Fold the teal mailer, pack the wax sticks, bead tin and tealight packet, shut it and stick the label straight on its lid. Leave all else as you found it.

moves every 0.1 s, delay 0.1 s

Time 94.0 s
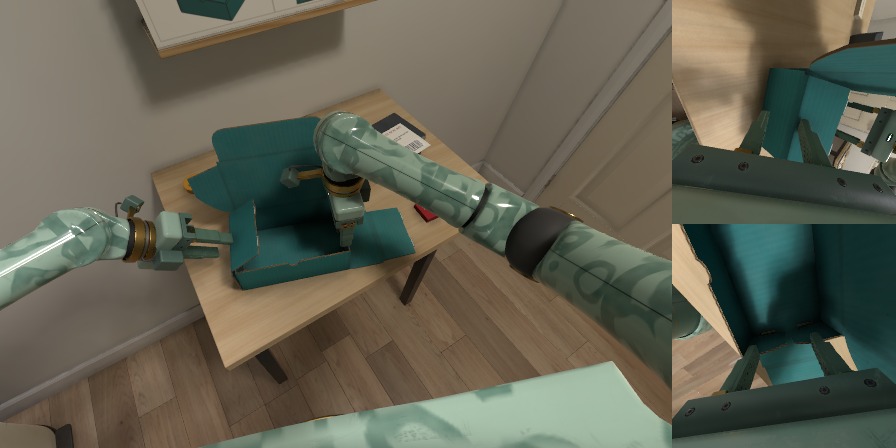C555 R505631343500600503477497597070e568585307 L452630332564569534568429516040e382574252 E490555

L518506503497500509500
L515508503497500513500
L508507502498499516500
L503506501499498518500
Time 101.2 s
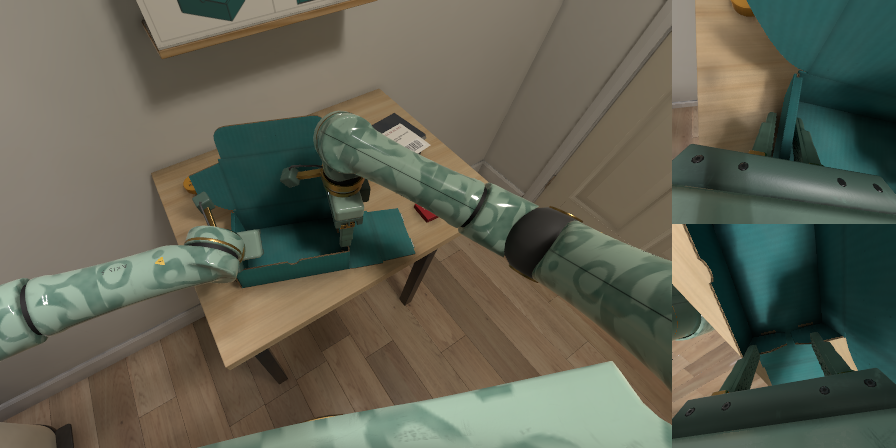C555 R505631343499600502478498597070e567585307 L453642341488580559598499520022e400580271 E490555

hold
hold
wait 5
L499501501500500500511
hold
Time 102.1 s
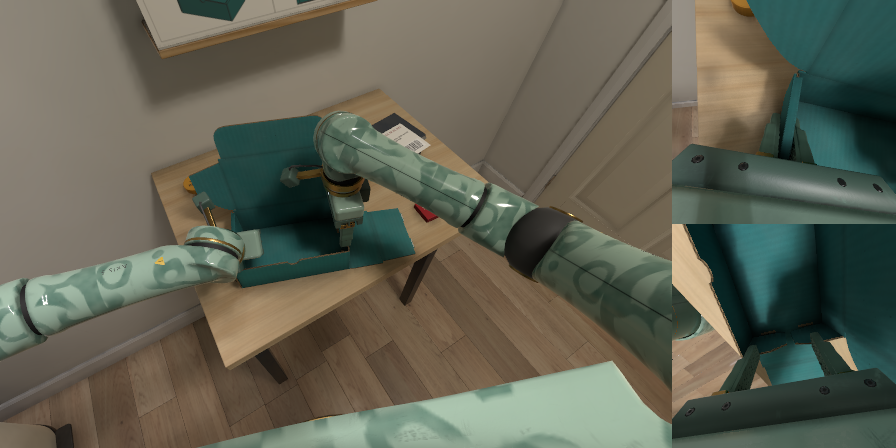C555 R505631343499600502478498597070e567585308 L453642341489580559598499520012e400580271 E490555

hold
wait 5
L500502502500500501485
hold
hold
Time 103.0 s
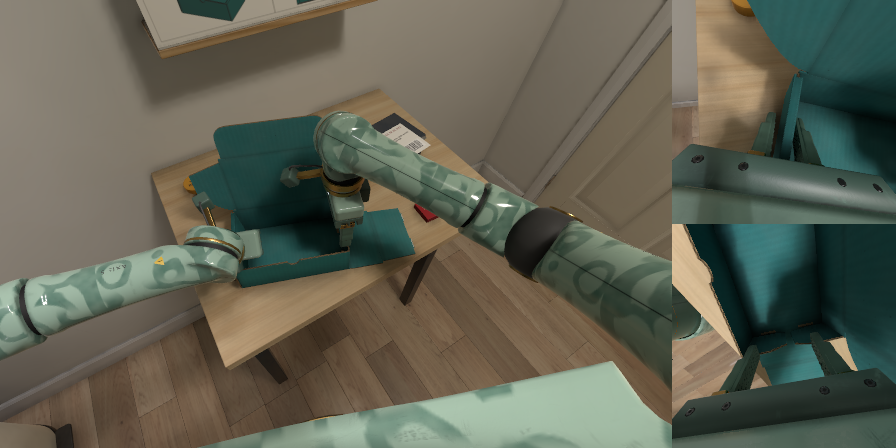C555 R505631343499600502478498597070e567585308 L453642341488580558598499520012e400580271 E490555

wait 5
L498506502
L497510502501499500500
L497512502
L497514501500500501500
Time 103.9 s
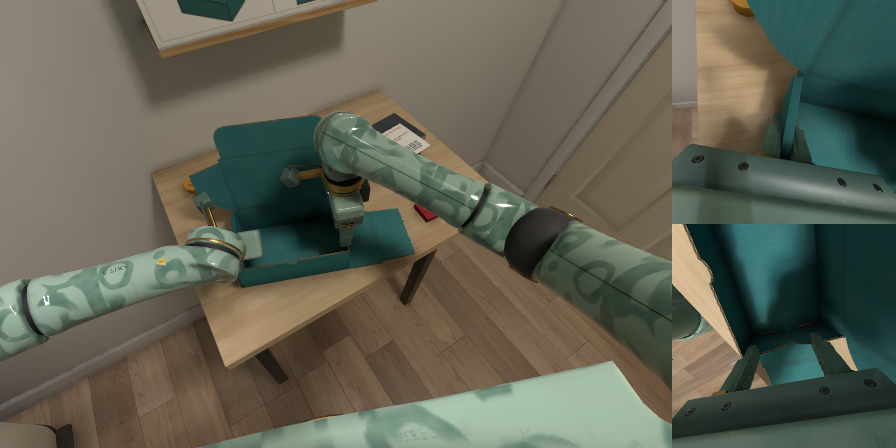C555 R504631344499600502478498597070e567585308 L453642342488580559598499521009e400581271 E490555

L497516501
L497517501
hold
hold
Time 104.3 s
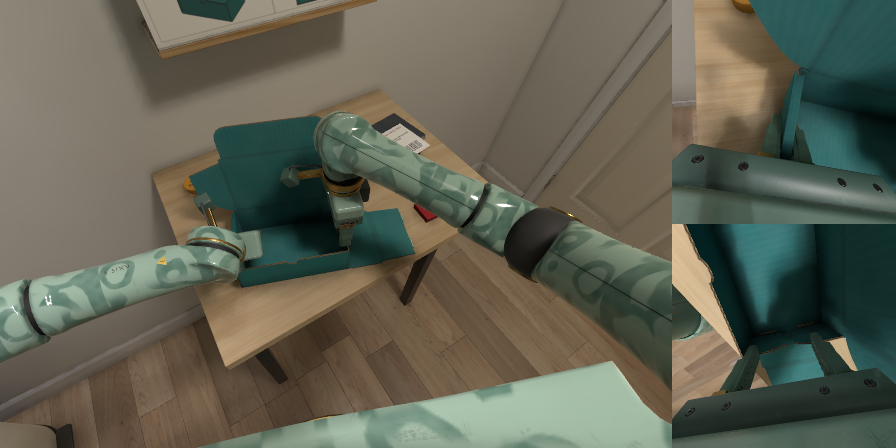C555 R504631344499600502478498597070e567586308 L453643342488581558598499521009e401581272 E490555

L497515502
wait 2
L497516501
hold
L498516501
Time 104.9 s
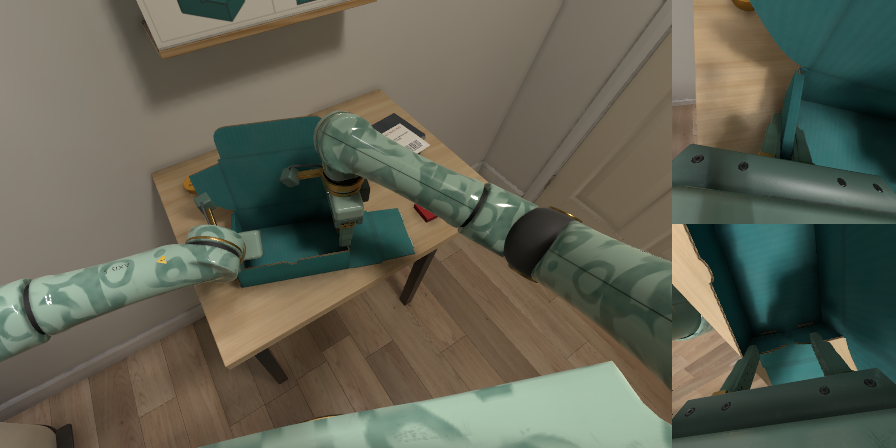C555 R504631344499600502478498597070e567585308 L453643341489581557598499521009e401581272 E490555

hold
L498516501
hold
hold
L497517501
hold
hold
L497517501
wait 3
L497511502
L497504503
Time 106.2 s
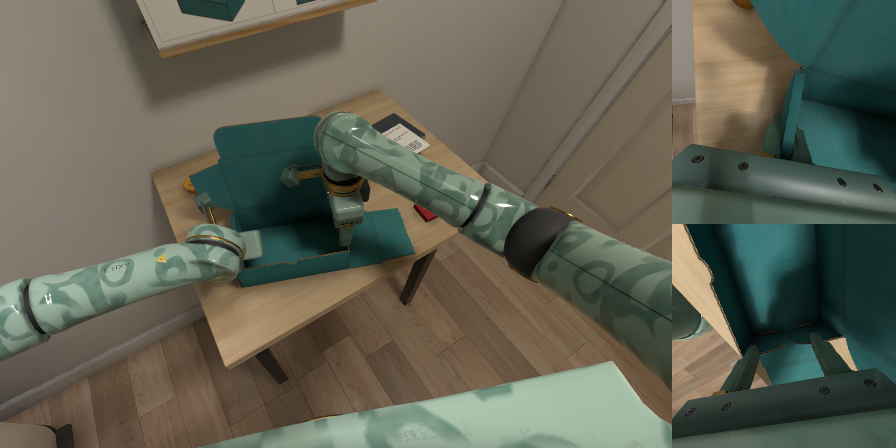C555 R504631344499600502478498597070e567585308 L453644341489582556598499521009e401581272 E490555

L497500504
L497496504505500502497
L497497504
hold
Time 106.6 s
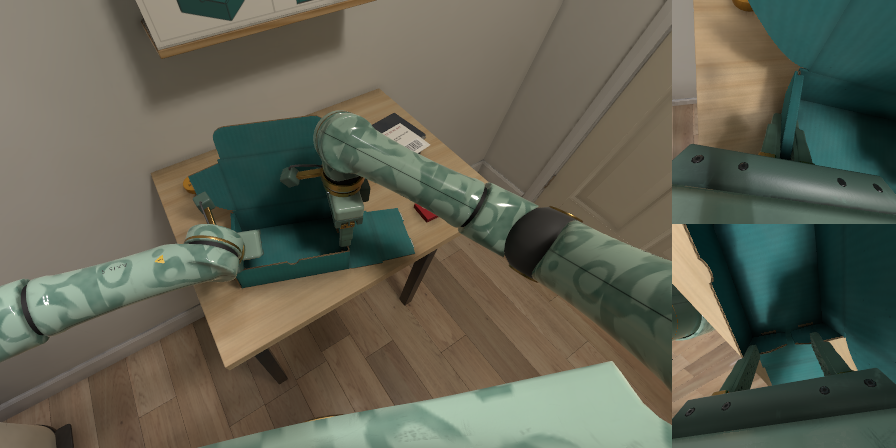C555 R504631343499600502478498597070e567585307 L453643341488582557598500521009e400581271 E490555

L497498504
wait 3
L500501501500500500500
hold
hold
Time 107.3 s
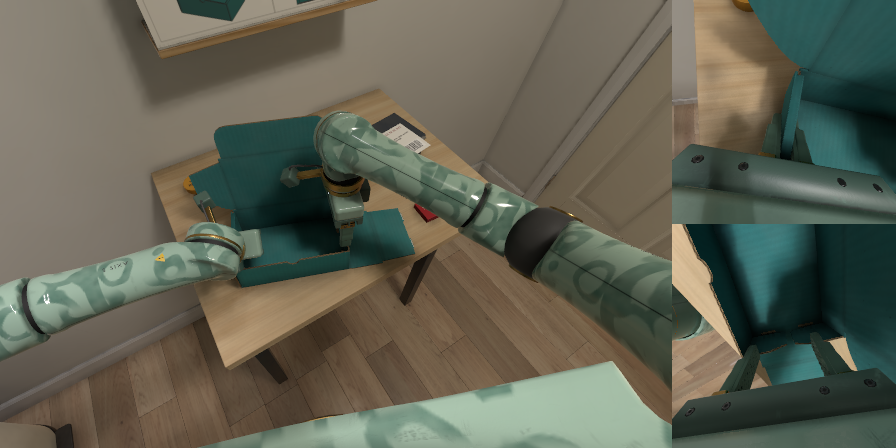C555 R505631343499600502478498597070e567585307 L453643341488582556598500520009e401581271 E490555

hold
hold
L499500501501500501513
hold
L500500501501500500500
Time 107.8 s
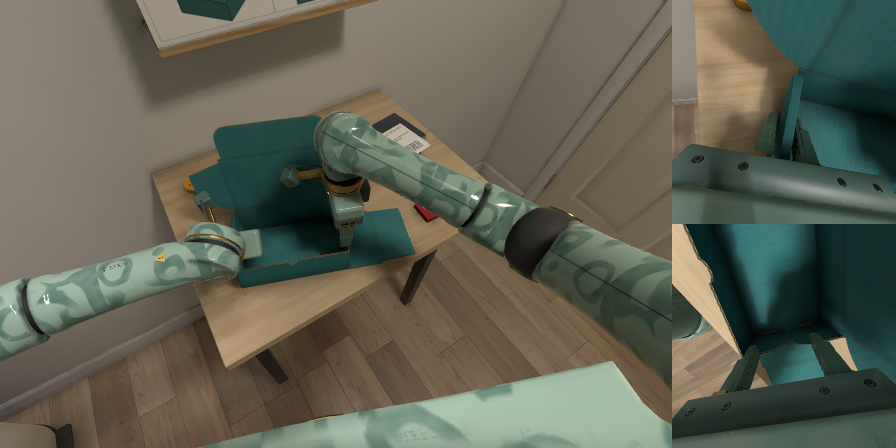C555 R505631343499600502478498597070e567585307 L453642341488582556598500520022e401581271 E490555

L500501501
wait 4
L500501501500500500490
hold
hold
